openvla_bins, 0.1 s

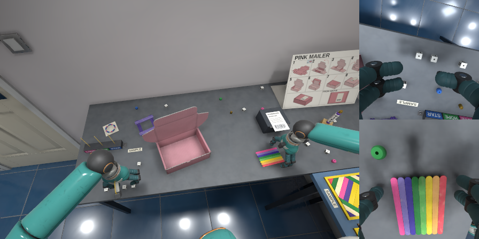R 482 168 853, 6 56 83, 23 80 -56, 98, tips 0 -58 146, 12 57 146, -12 57 147. L -215 254 697, 5 56 82, -96 26 -12, 38, tips 0 28 130, 12 -27 130, -12 -27 131. Base. Camera 848, -5 -56 -83

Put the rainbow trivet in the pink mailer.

128 129 130 128 128 128 198 128 128 128 128 128 128 128 128 128 128 128 128 128 128 128 77 128 128 128 128 128 128 128 128 128 128 128 128
